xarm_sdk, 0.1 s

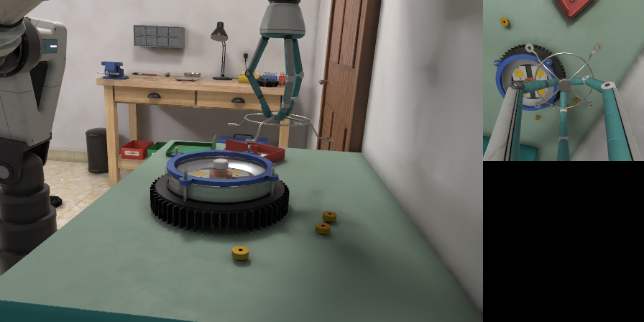R 639 -135 170, 1 0 -100, 98 -22 1, 24, tips 0 -17 199, 17 11 199, -14 8 199. Base. Camera 612 -910 294, -5 96 -28, 100 7 4
arm.set_servo_cartesian([638.7, -135.1, 170.0, 179.5, -0.3, 77.5])
arm.set_gripper_position(115)
arm.move_thumb(0.0, -17.3, 198.6)
arm.move_index(17.4, 11.3, 199.0)
arm.move_middle(-14.5, 8.4, 198.8)
base.move(0.0, 0.0, 0.0)

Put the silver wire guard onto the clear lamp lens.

arm.set_servo_cartesian([573.8, -182.6, 168.8, 180.1, -0.2, 77.6])
arm.set_gripper_position(43)
arm.move_thumb(0.0, 3.2, 191.5)
arm.move_index(-6.8, -4.1, 188.6)
arm.move_middle(9.5, -6.3, 187.9)
base.move(0.0, 0.2, 0.0)
